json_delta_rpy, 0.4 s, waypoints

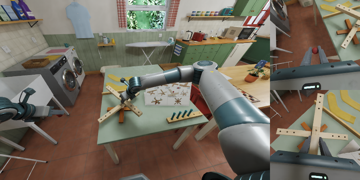R 639 -17 155, 40 27 -87, 56 -83 0, 36. L 544 387 220, 55 -8 -83, -14 -99 0, 27. Base. Head -10 40. Camera 139 -13 681, 75 -13 -65, -17 -98 0

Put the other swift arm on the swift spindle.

{"right": {"position": {"x": 0.0, "y": 2.5, "z": -28.5}, "rotation": {"roll": 0.3, "pitch": -0.5, "yaw": 2.9}, "grip": 0.00}, "left": {"position": {"x": 0.2, "y": 0.5, "z": 0.5}, "rotation": {"roll": 0.1, "pitch": 0.0, "yaw": 0.0}, "grip": 0.13}, "head": {"pan": -0.1, "tilt": 0.0}}
